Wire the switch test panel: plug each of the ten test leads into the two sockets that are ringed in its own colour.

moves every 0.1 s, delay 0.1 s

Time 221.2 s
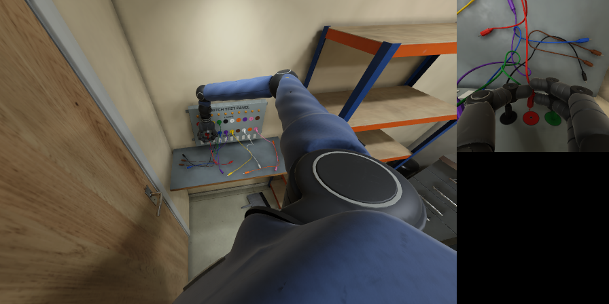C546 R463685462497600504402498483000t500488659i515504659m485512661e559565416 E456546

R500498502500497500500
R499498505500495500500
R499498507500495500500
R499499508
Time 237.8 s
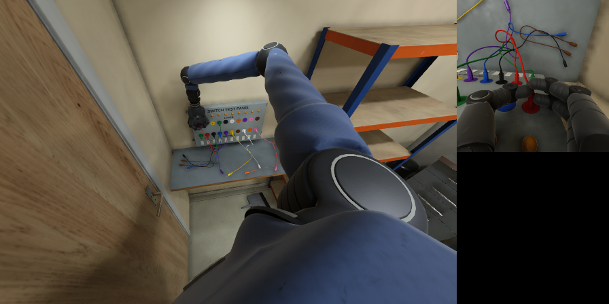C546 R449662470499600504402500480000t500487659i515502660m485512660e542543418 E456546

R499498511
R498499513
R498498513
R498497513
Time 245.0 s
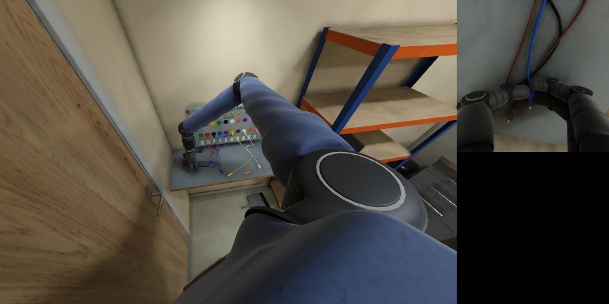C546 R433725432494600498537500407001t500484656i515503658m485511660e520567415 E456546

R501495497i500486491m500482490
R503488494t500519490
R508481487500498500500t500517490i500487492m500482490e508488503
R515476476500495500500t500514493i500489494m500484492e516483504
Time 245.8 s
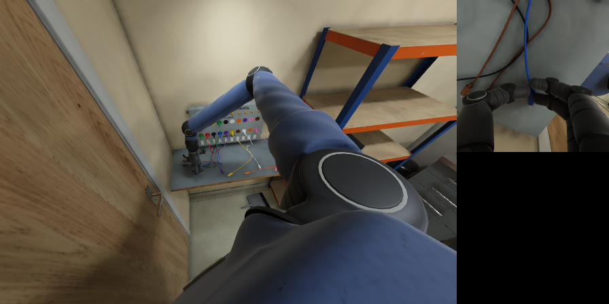C546 R444717416495600497560501420001t500484658i515503660m485511661e534562418 E456546

R510516483499489500500
R505516490t500518489i500486491m500481489
R502510495t500515492i500489493m500483491
R502505497t500514492m500484491
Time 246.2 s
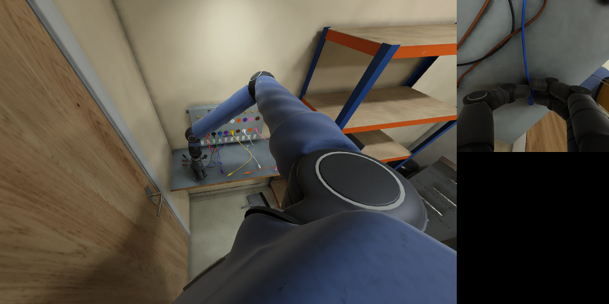C546 R448724410495600496571500429000t500484658i515503660m485511661e537568417 E456546

R501501498500500500500
R501499498
hold
hold
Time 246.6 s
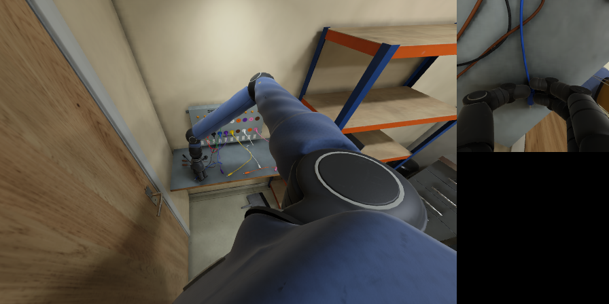C546 R449724410495600495571500429000t500484658i515503660m485511662e537568417 E456546

hold
Rt500512493i500492494m500487492
Rt500504497i500503497m500497495
Rt500495500i500514499m500507498
Rt500493501i500514500m500510499
Rt500492501i500517500m500511500
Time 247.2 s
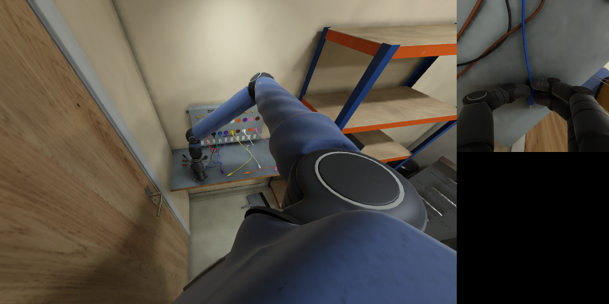C546 R449724410495600495571500429004t500484657i515508659m485513660e537568417 E456546

Rt500495501i500510501m500507501
Rt500498500i500505500m500503500
hold
R501498498i500499500m500499500
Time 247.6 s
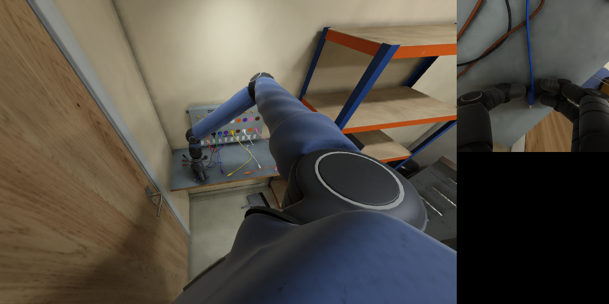C546 R449724410495600495571500429024t500476658i515523660m485522660e537568417 E456546

hold
hold
hold
R500493498
R500483498
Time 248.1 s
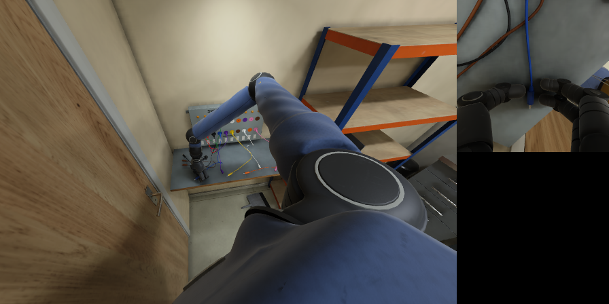C546 R449724409495600495571500429023t500476658i515522660m485522660e537568417 E456546

R498471501500504499500
R494460504499511499500
R486460509498522498500e500486501
R479469515497534497500e491493500
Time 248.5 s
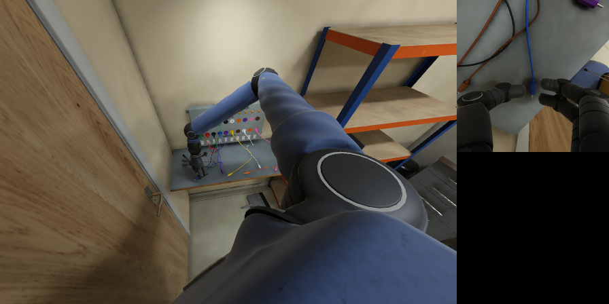C546 R448713410495600495565499424023t500476658i515522660m485521660e540563417 E456546

R473480520496541497500e484503500
R472489522495542498500e485510499
R470494527495538499500e483513498
R468496535497533500500e475513498
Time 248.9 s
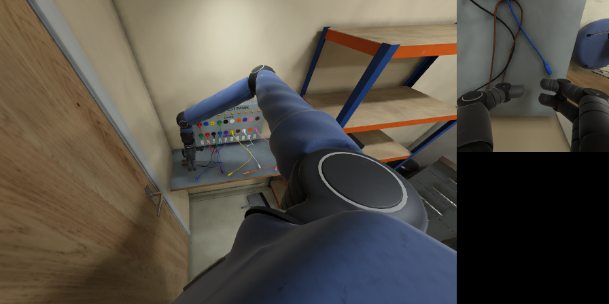C546 R435704420494599491506491401023t500476658i515522660m485521660e534564417 E456546

R469503539498522500500e468515497
R470506543e462513495
R477514538501502500500e462514493
R484520529e466517492
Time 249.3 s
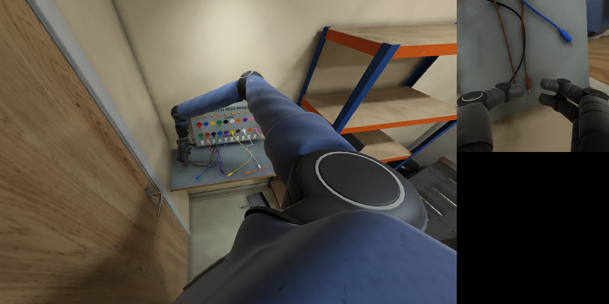C546 R422705438492599489479487403023t500476658i515522660m485521660e519568415 E456546

R491522517e474519493
R497520506e485516494
R501515500
R501506499
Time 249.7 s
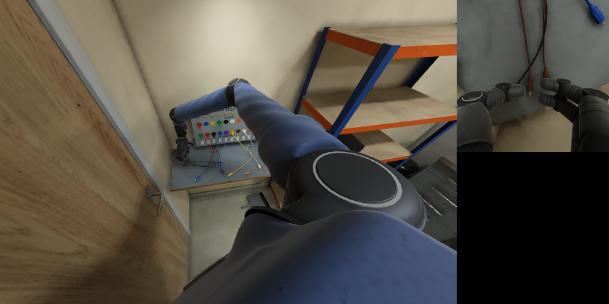C546 R419716445492599489479488403023t500476658i515522660m485521660e512574413 E456546

R500501498
hold
hold
hold
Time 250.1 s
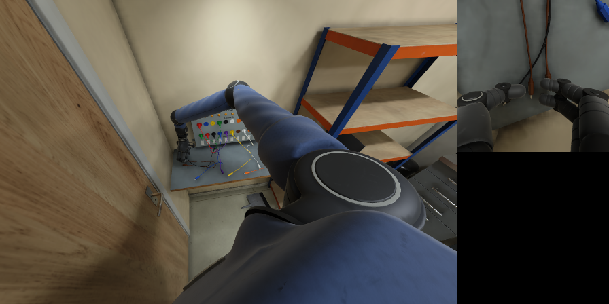C546 R419717445492599490479489403023t500476658i515522660m485521660e512575413 E456546

R500500498500499500500
R501508498500496500500
R502516498500494500500
R502517498500496500500
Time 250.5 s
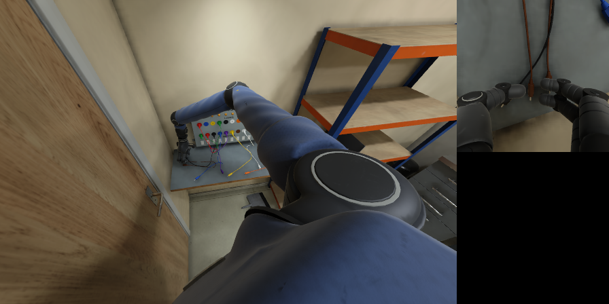C546 R419720445492599490483488402023t500476658i515522660m485521660e511576412 E456546

R502513499t500504500i500496500m500496500
R501506499t500505500m500495500
R501502498i500496501m500495500
Rt500503501i500496501m500495500
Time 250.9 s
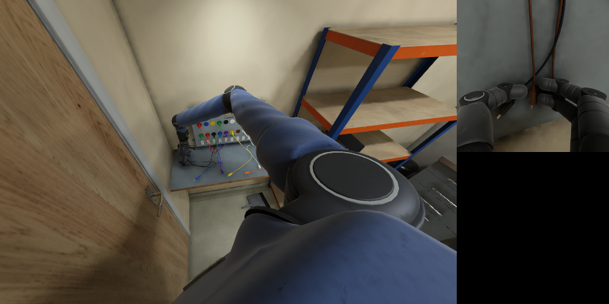C546 R419724445493599489485488402016t500480658i515518659m485518660e509579411 E456546

Rt500502501i500496501m500495500
Rt500502501i500495500m500495500
Rt500503501i500495500m500495500
Rt500503501i500495500m500499500
